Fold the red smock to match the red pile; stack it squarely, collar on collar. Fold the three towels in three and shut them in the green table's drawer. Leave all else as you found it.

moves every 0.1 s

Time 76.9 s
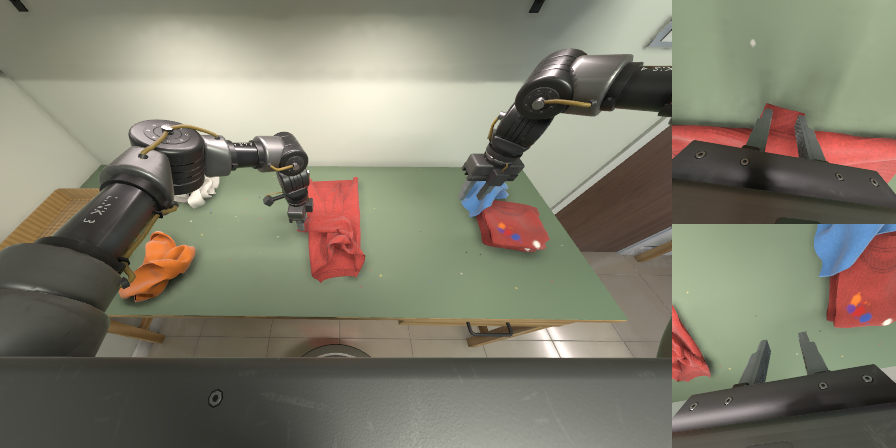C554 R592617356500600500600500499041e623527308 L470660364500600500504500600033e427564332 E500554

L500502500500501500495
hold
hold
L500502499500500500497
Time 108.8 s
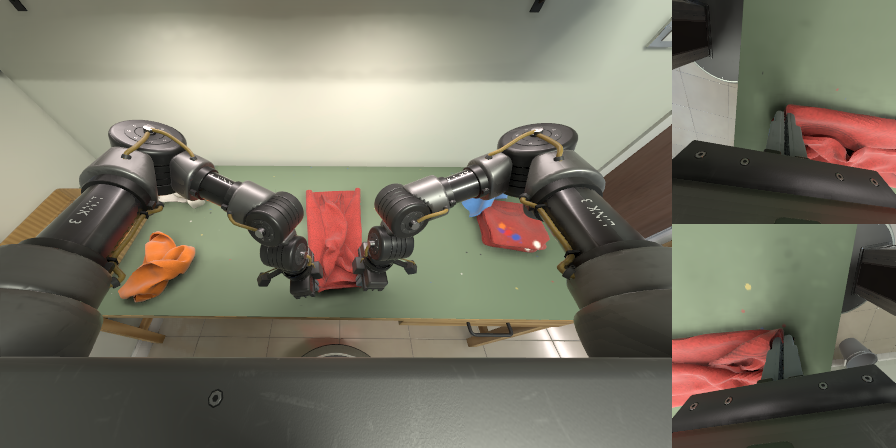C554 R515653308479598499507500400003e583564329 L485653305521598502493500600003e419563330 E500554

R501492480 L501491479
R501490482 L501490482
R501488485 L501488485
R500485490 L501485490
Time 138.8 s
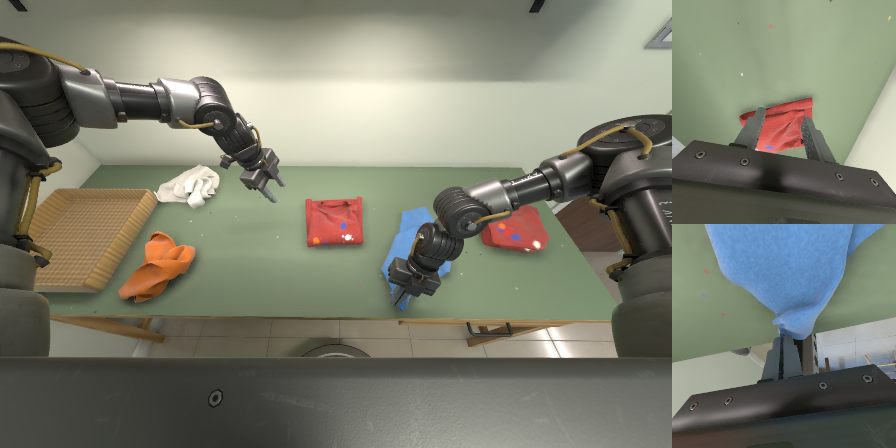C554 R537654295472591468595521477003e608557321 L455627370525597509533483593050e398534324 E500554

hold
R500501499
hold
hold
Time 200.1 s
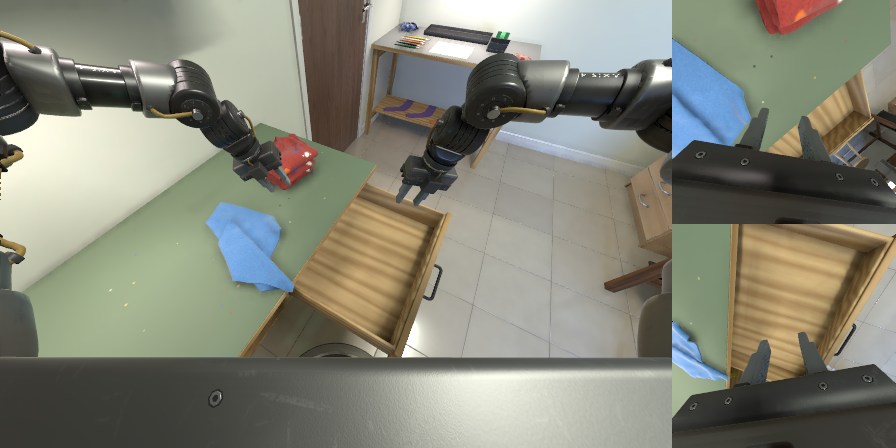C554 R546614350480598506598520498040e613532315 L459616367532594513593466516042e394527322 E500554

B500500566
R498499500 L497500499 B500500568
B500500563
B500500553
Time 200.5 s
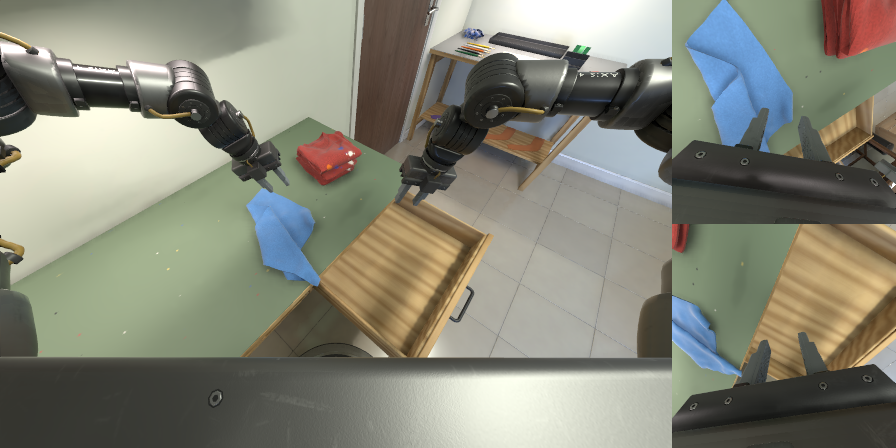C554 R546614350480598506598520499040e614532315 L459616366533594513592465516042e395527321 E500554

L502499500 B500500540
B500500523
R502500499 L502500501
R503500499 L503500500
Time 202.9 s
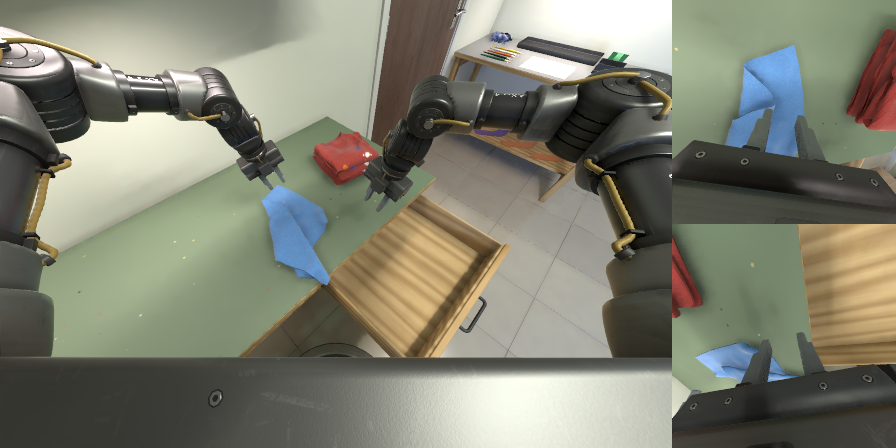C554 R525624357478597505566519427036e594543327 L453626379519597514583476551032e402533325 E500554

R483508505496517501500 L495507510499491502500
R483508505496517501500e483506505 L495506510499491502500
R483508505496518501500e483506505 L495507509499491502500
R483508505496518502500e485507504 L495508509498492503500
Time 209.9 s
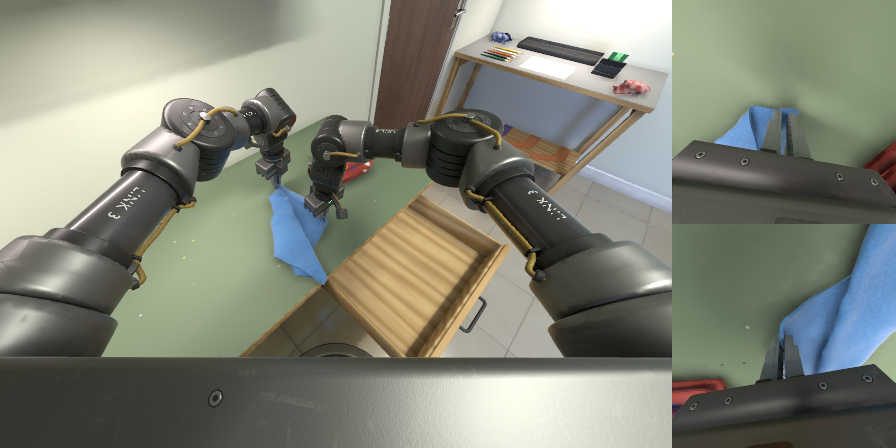C554 R488643359487598512428500430005e551559331 L446643396485598510555500583009e441556332 E500554

L500501501
hold
hold
hold
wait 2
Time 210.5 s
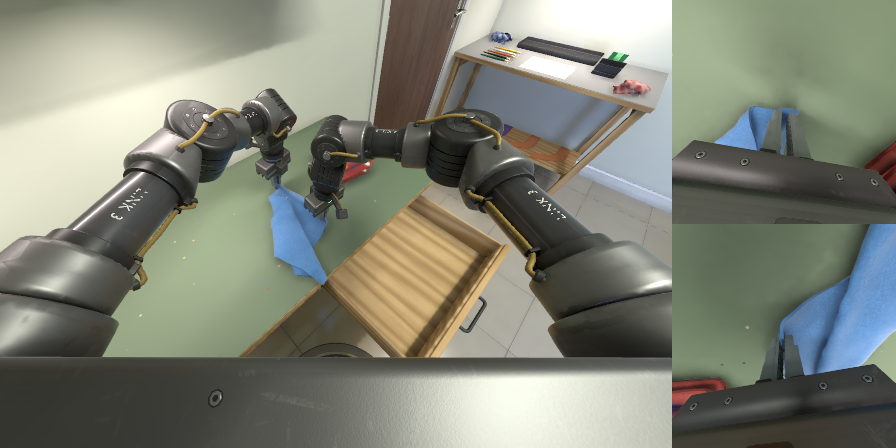C554 R488643359487598512428500430005e551559331 L446643396485598510555500583009e442557332 E500554

R505489499500496500500 L500489492498496496500
R509478498501492501500 L500478485496492491500
R512470498501489502500 L499469481495490489500
R512470497500489502500 L500469479494489488500
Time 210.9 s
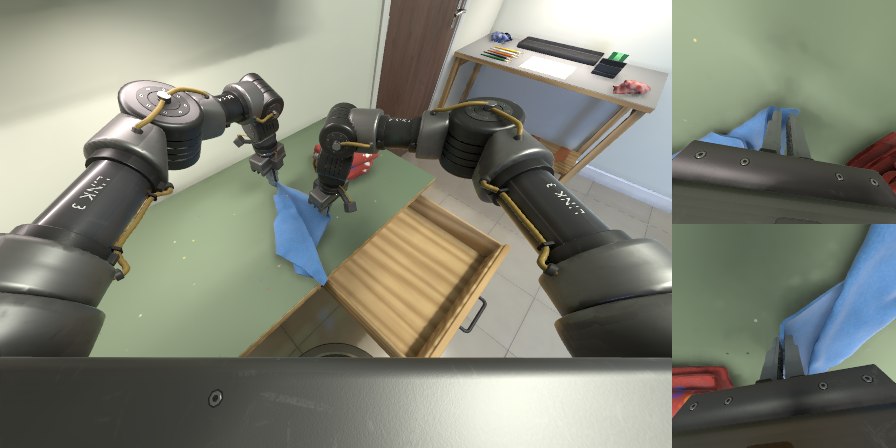C554 R491634359485598512436499423005e556555332 L446635391495600504547499588009e432550333 E500554

R512470498500489502500 L501469480494489489500e464475497
R512471499500489502500e520473501 L501470480494489489500e466471494
R511471498500489502500e518468499 L501470479493490488500e467474493
R511469498500489502500e518470498 L500469478493489488500e466476491
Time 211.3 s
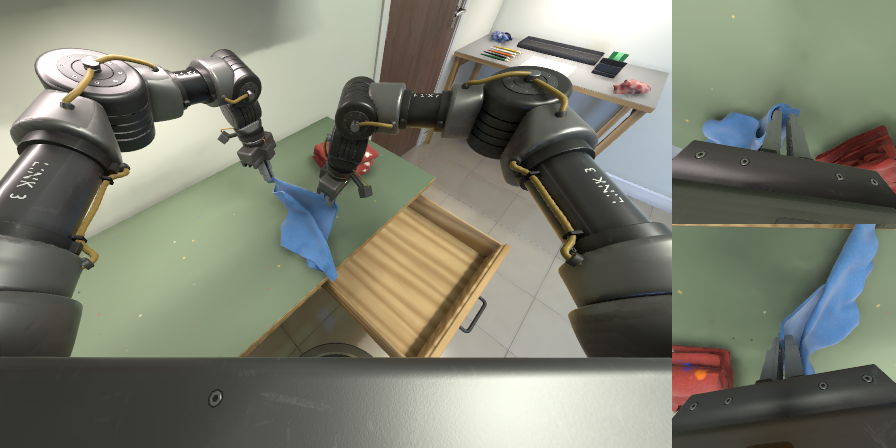C554 R495623358480598510448498415005e564545332 L446623383510599496534500594008e418540330 E500554

R511470497501489502500e519477497 L500469479494489488500e466479490
R511472498501490502500 L500471481494490489495e468483489
R508482499500493501500 L500481487496494493500
L500492494498497497500
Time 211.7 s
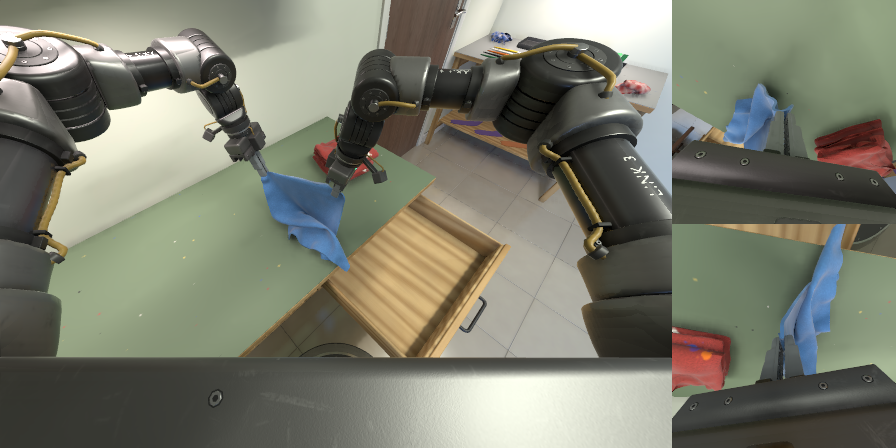C554 R499614358477597508458498409005e571537331 L446614377522597492523502597003e406533327 E500554

L500499499499499499500
hold
hold
hold
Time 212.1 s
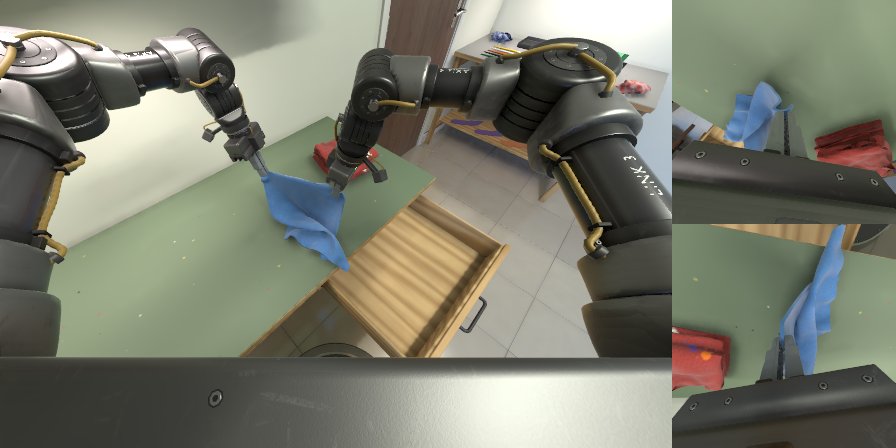C554 R499614358477597508458498409005e571537331 L446614377523597492523503597003e406533327 E500554

hold
hold
hold
B500500505
B500500515
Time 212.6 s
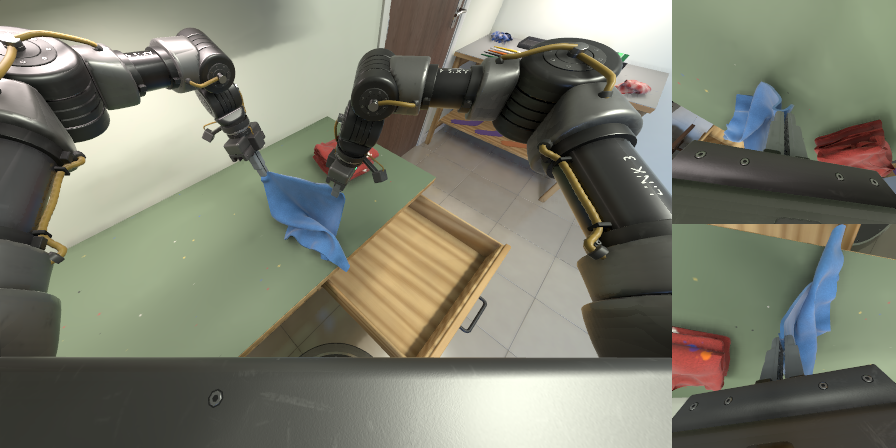C554 R499614358477597508458498409005e571537331 L446614377523597492523503597003e406533327 E500554

B500500529
R498499499 L497500499 B500500542
L496500499 B500500555
B500500563
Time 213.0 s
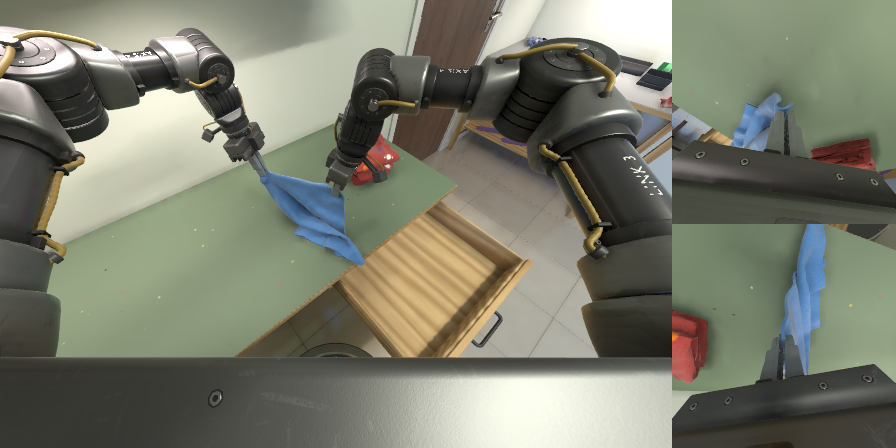C554 R499614358477597508458498409005e570537331 L446614377523597492523503597003e406533326 E500554

R499500500 B500500571
R499500500 L499499499 B500500575
B500500577
B500500576
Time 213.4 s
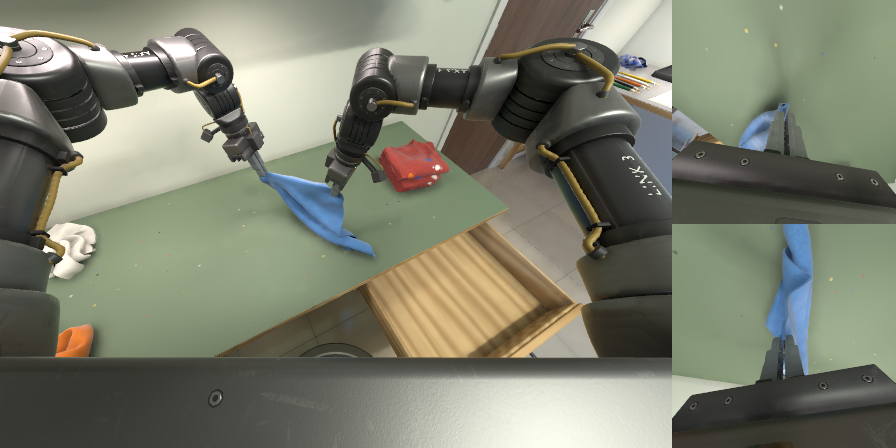C554 R498614358477597508458498409005e570537331 L445614377523597492523503597003e405533326 E500554

B500500573
B500500566
R502499499 B500500558
L502499500 B500500547
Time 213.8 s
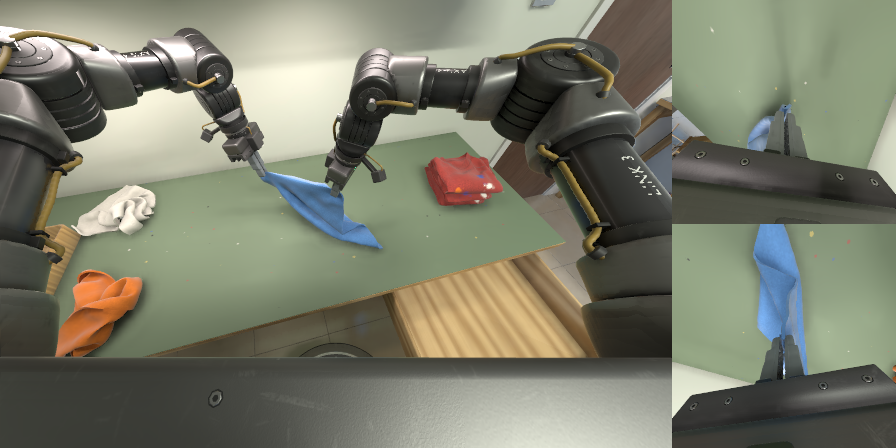C554 R498614358477597508458498409005e570537331 L446614377523597492523503597003e405533326 E500554

B500500534
R502500500 B500500521
L502500501
R503500500
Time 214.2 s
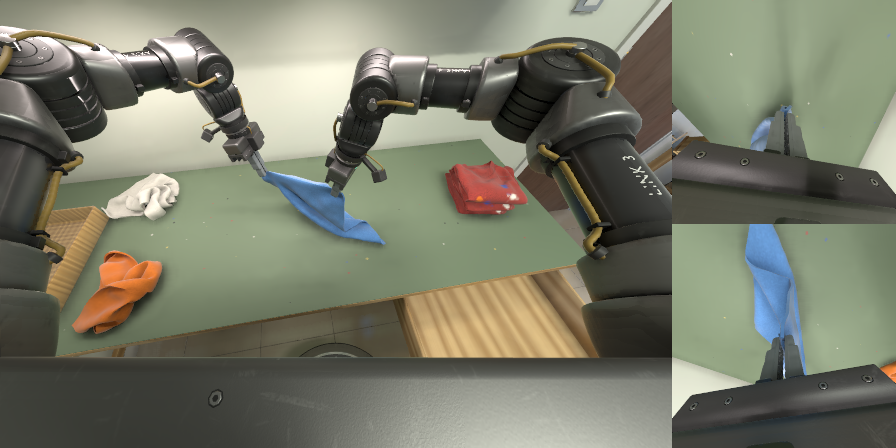C554 R499614358478597508458498409005e571537331 L446614377523597492523503597003e406533327 E500554

L502500500
hold
hold
hold
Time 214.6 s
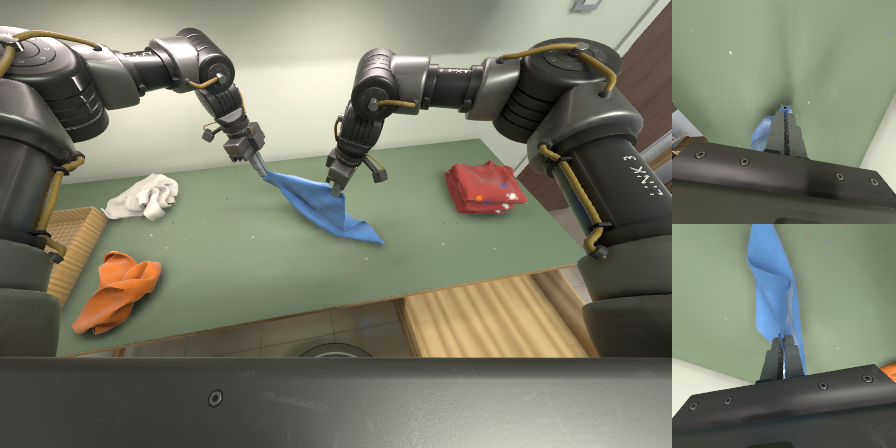C554 R499614358477597508458498409005e571537331 L446614377523597492523503597003e406533327 E500554

L500500500
hold
L501499500
R506491498502498501500 L505491494501498499500
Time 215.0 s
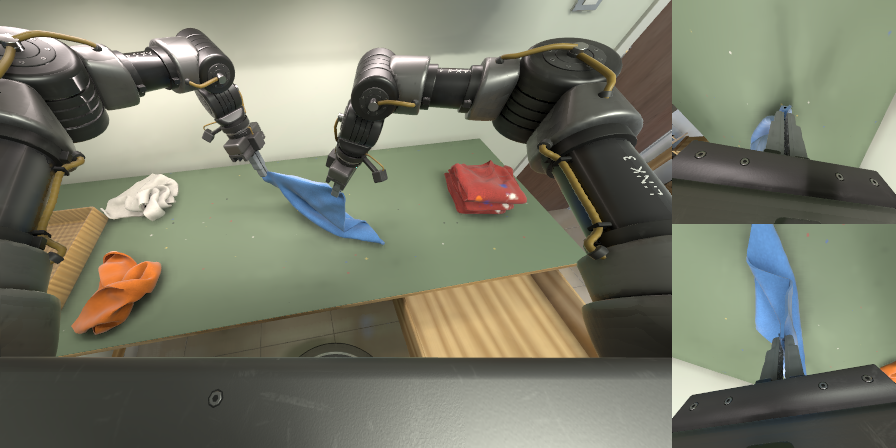C554 R499614358477597508458498409005e571537331 L446614377523597492523503597003e406533327 E500554

R514478495504495502500 L512478486503496497500
R521468492505493502500 L517468479504494495500
R523465490506492503500 L520464477504493494500
R522466490506492503500 L519465477504493494500
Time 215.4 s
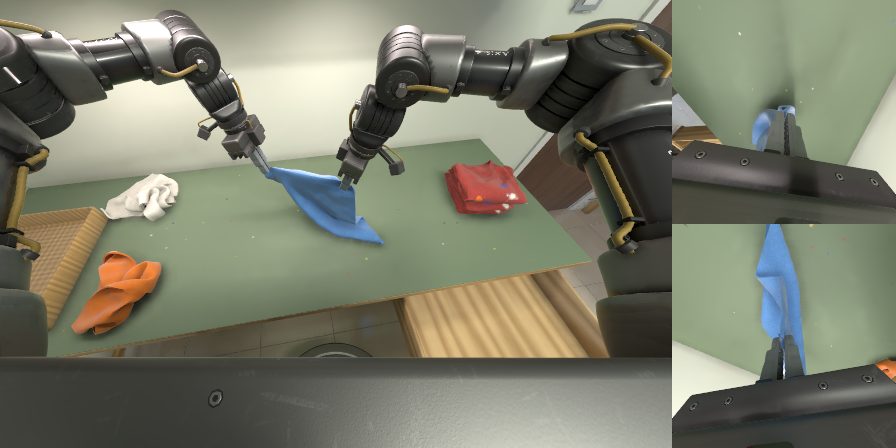C554 R505604355474596513465503406005e581531329 L452604371528596498517497599003e396530322 E500554

R522467492506492503500 L519466479503493495500
R522468492505493502500 L519466479503493495500
R522467492505493502500 L519466478504493494500
R522466490506493502500e531480483 L519465477504493494500e485488487
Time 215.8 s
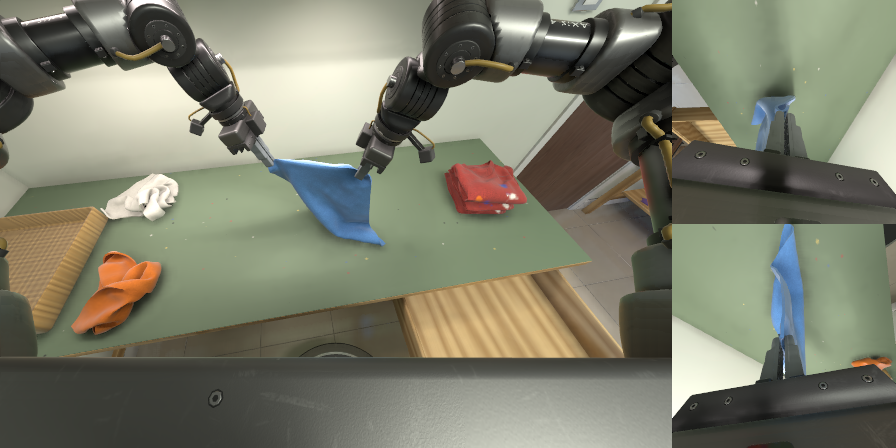C554 R514591352469593517474509404005e594525324 L459591362534594506507491599003e389526317 E500554

R520464490506492503500 L518464477504493494500e488485488
R518464489506493503500 L516462477504494495500
R516462488505494503500 L514461478504496495500
R513460486505495503500 L511459478504497495500
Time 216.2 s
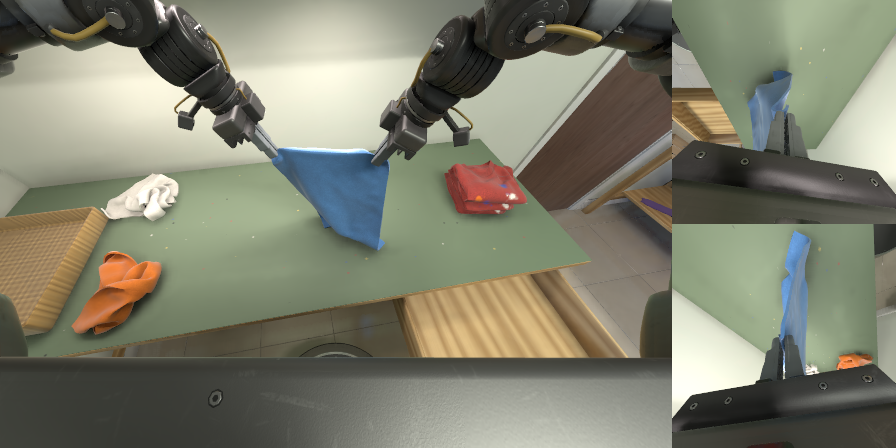C554 R521577348463590522482516403005e605518316 L466577354540591514499485599003e385520313 E500554

R511459485505495503500 L509458477504497496500
R509459484505495503500 L509458476505497496500
R510458484505495503500e518478476 L509458476505497496500
R510458484505495503500e519473471 L509458476505497496500
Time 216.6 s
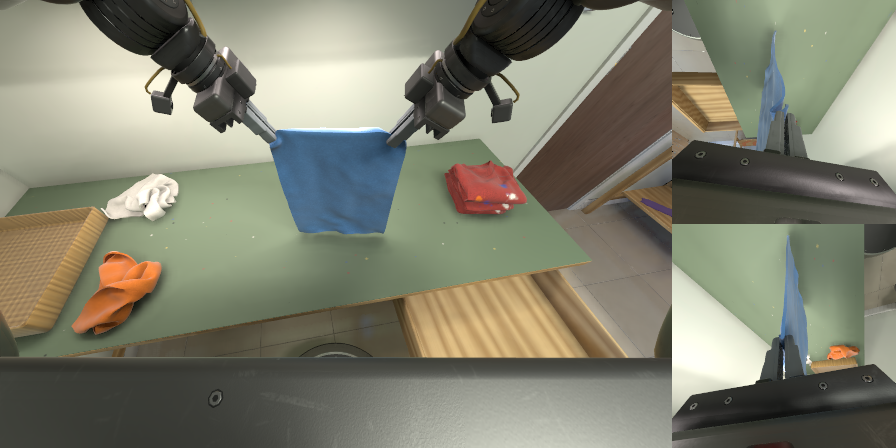C554 R525561342458587525488522403005e613511309 L469561345544587522494479598003e383513308 E500554

R510458484506495503500e519476471 L509457477505497496500
R507469488504496503500e513486480 L507468482503498497500
R504484494 L503484491
R501497500500499500500
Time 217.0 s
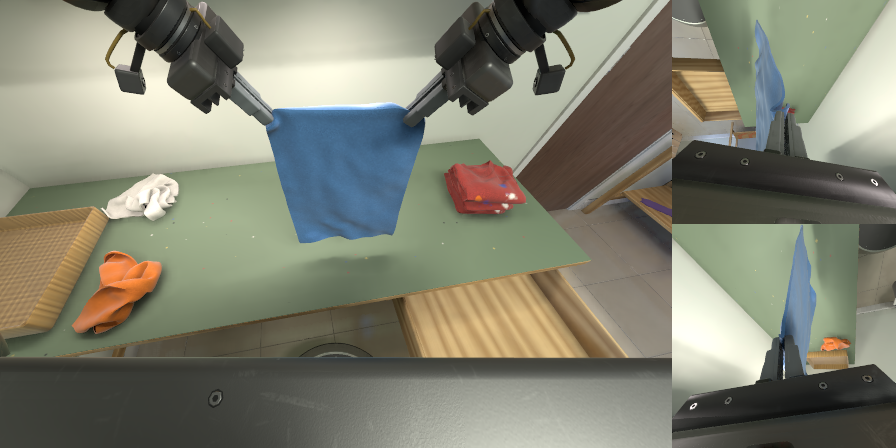C554 R528549338453584528491527404005e618504301 L472549338547584527490475596003e382507305 E500554

hold
L499500501
hold
L500499498501499500500
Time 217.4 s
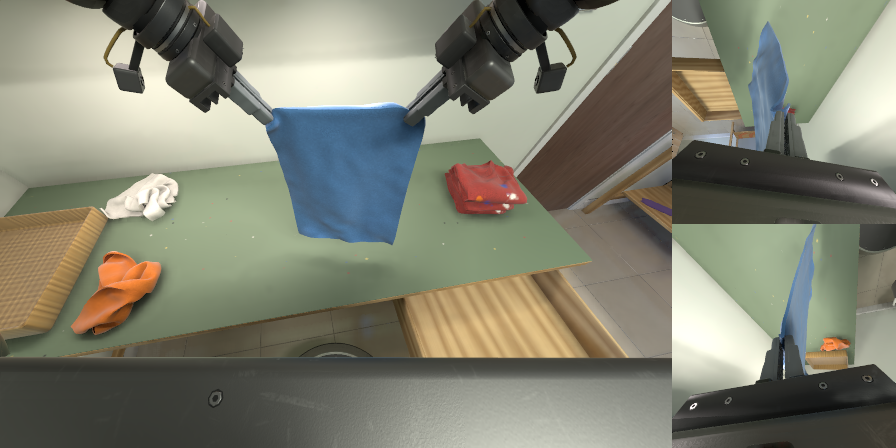C554 R528549337453584527492527404005e618504300 L472549338547584526490475596003e382507304 E500554

hold
hold
hold
hold
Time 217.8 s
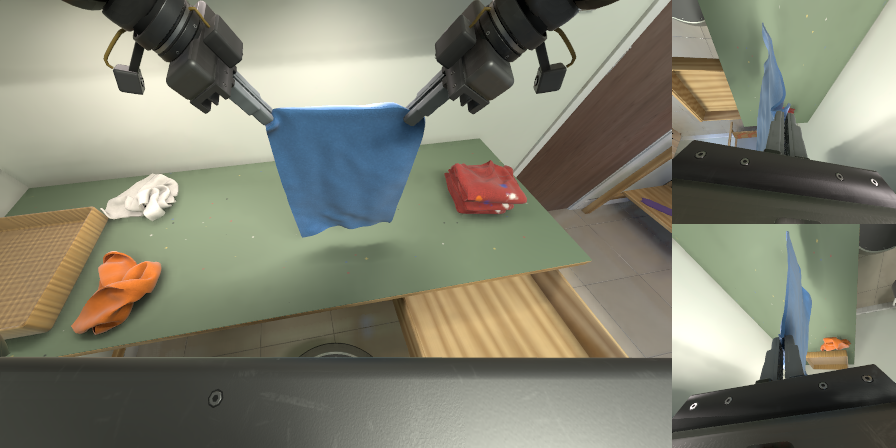C554 R528549337453584527492527404005e618504300 L472549338547584527490475596003e382507304 E500554

L500499500500500500500
hold
L500500500
hold
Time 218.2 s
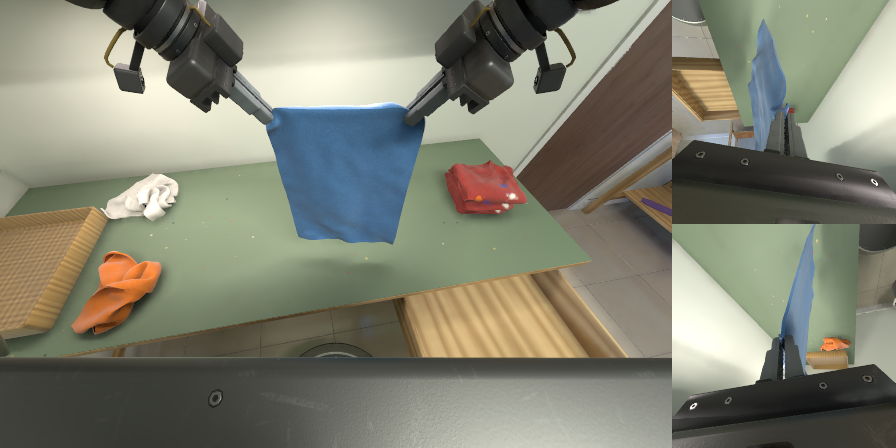C554 R528549337453584527492527404005e617504301 L472549338547584527490475596003e382507304 E500554

hold
hold
hold
hold
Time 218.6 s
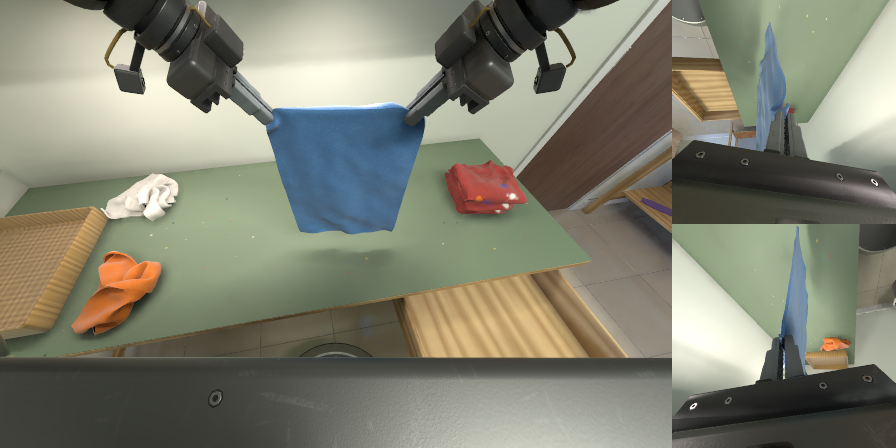C554 R528549337453584527492527404005e618504301 L472549338547584527490475596003e382507304 E500554

hold
hold
hold
hold
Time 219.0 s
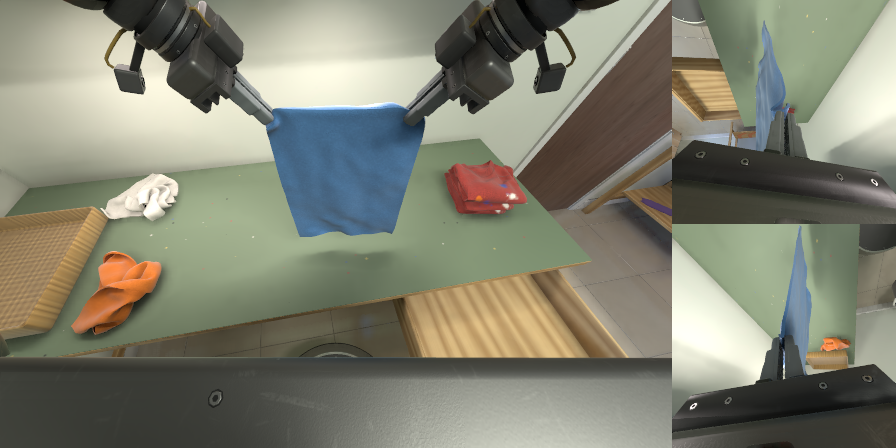C554 R528549337453584527492527404005e618504300 L472549338547584527490475596003e382507304 E500554

hold
hold
hold
hold
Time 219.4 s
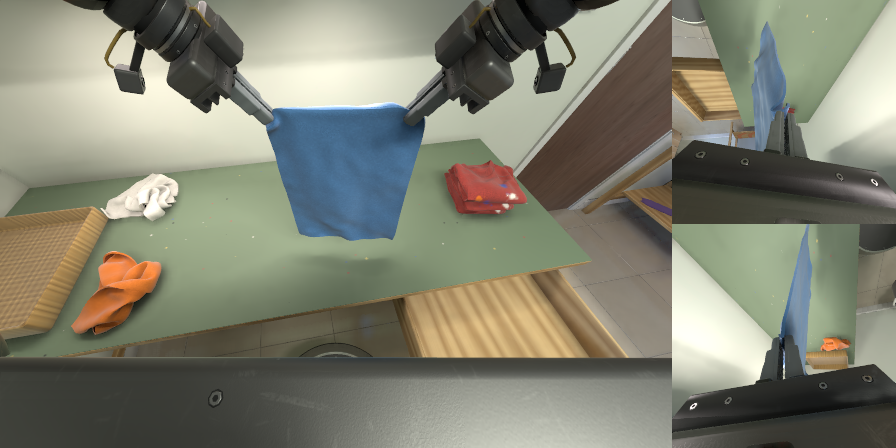C554 R528549337453584527492527404005e618504300 L472549338547584527490475596003e382507304 E500554

hold
hold
hold
hold
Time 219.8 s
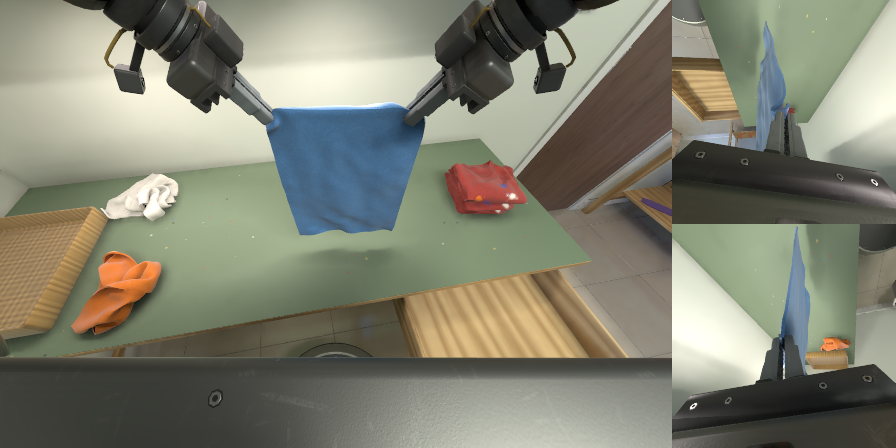C554 R528549337453584527492527404005e618504300 L472549338547584527490475596003e382507304 E500554

hold
hold
hold
hold
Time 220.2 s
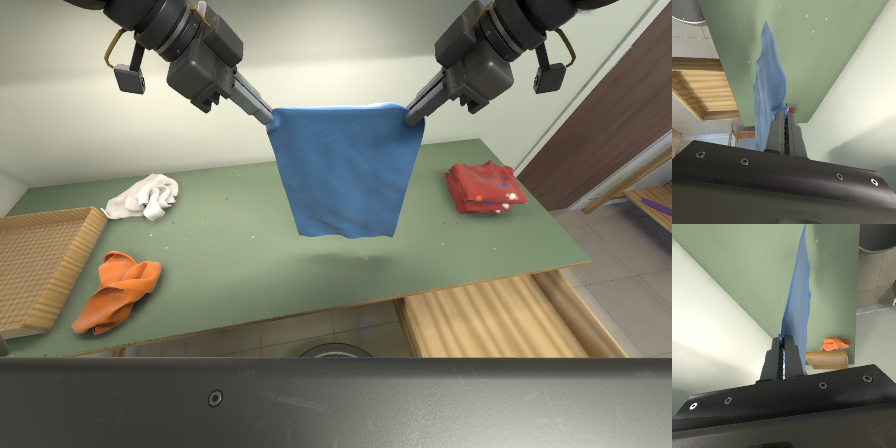C554 R528549337453584527492527404005e618504300 L472549338547584527490475596003e382507304 E500554

hold
hold
hold
hold
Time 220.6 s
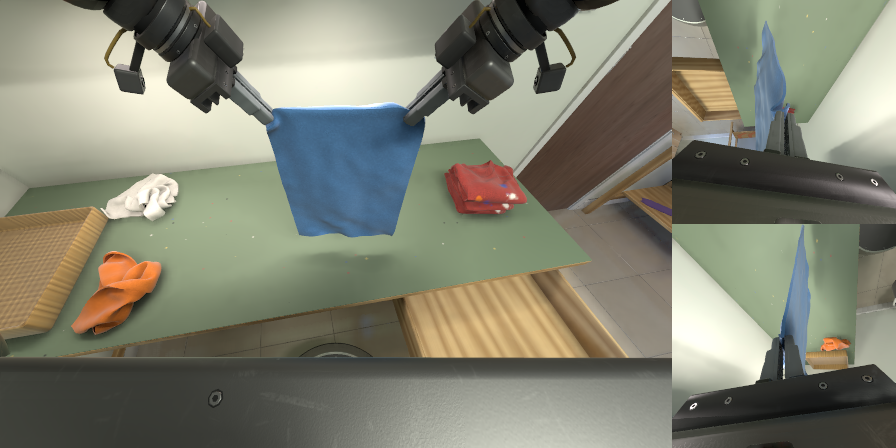C554 R528549337453584527492527404005e618504300 L472549338547584527490475596003e382507304 E500554

hold
hold
hold
R498503491496500501500 L497502491496500499500
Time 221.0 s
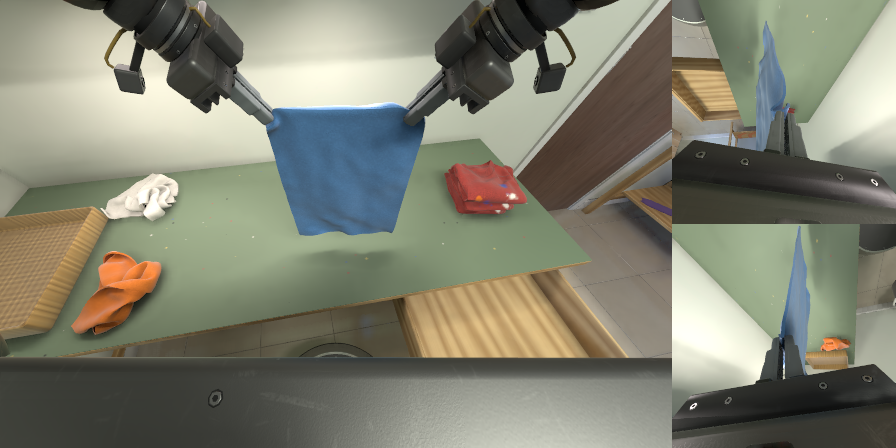C554 R528549337453584527492527404005e618504300 L472549338547584527490475596003e382507304 E500554

R496506483493500501500 L494505483492500499500
R494508478490500501500 L493507478490500499500e489504494
R493508477490499501500 L493508477490500499500
R493508476489499501500 L493508477490500499500
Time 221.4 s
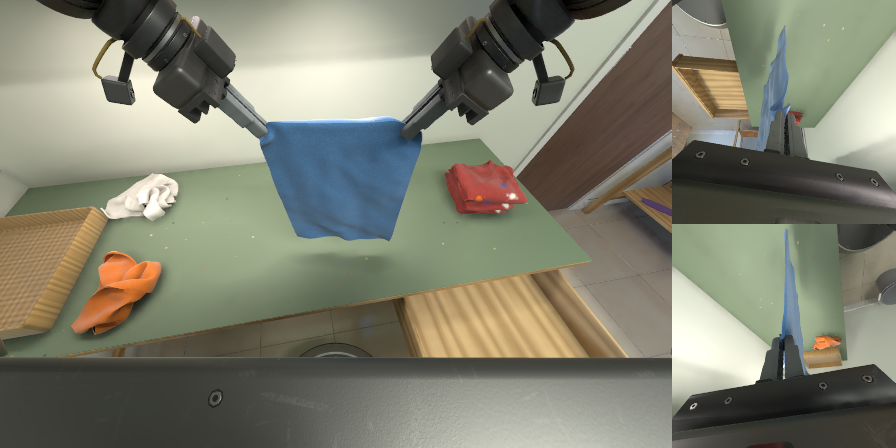C554 R525551330452586518491516402005e617505302 L470551331548586517490486598003e379508302 E500554

R494508477489499501500 L493508478489500499500
R495509480489500501500 L493508480489500499500
R495510485490500501500 L494510485490500499500
R497513493493500500500 L496513494493500500500
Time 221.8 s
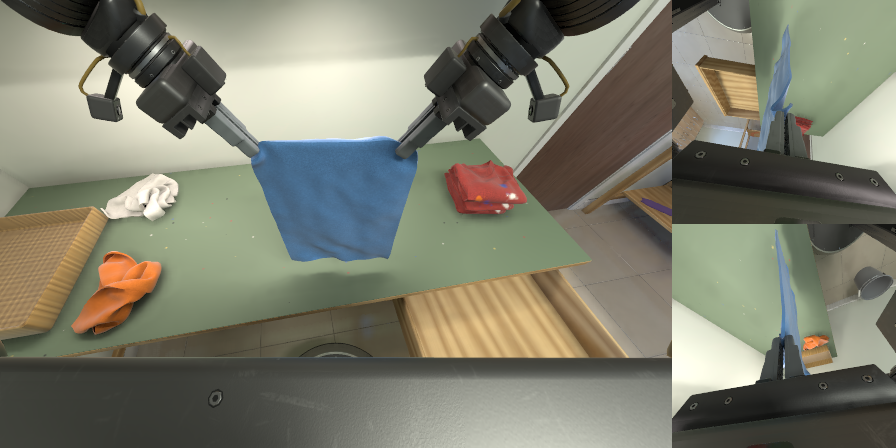C554 R523555323451587506491502400005e617508303 L468555323549587506490499599003e375512302 E500554

R498515503497500499500 L497516503497500501500
R500518511500500498500 L499518511499500502500
R501519515500500497500 L499518515500500503500
R501520517501500497500 L500520517501500503500
